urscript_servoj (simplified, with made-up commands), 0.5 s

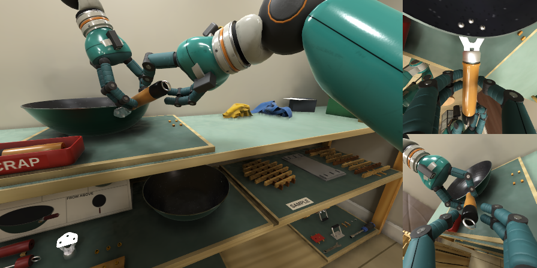R joints 74 7 -38 103 49 -57 118, 434 269 933, 14 93 -33, 80 -30 -52, 39, tips 0 -29 145, 12 27 146, -12 27 147. L joints 107 114 -83 117 -61 61 13, 447 356 907, 20 -36 -91, 97 -9 24, 21, tips 0 20 145, 12 -18 146, -12 -18 146. Torso joints 375. Base. Camera 177 43 942, 85 44 -30, 46 -89 0
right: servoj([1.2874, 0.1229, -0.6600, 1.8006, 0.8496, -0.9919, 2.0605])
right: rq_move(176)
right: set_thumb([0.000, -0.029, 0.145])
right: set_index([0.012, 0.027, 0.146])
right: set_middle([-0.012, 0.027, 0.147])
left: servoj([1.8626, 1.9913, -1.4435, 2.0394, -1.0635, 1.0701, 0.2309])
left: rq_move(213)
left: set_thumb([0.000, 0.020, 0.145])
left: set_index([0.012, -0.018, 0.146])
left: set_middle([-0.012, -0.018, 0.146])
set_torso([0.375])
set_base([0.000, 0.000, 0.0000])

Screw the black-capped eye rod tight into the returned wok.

right: servoj([1.4633, 0.3204, -0.8874, 1.8153, 0.8848, -0.7743, 1.3469])
right: rq_move(180)
right: set_thumb([0.000, -0.028, 0.145])
left: rq_move(243)
left: set_thumb([0.000, -0.015, 0.126])
left: set_index([0.012, 0.012, 0.131])
left: set_middle([-0.012, 0.015, 0.129])
set_base([0.000, 0.000, 0.0001])
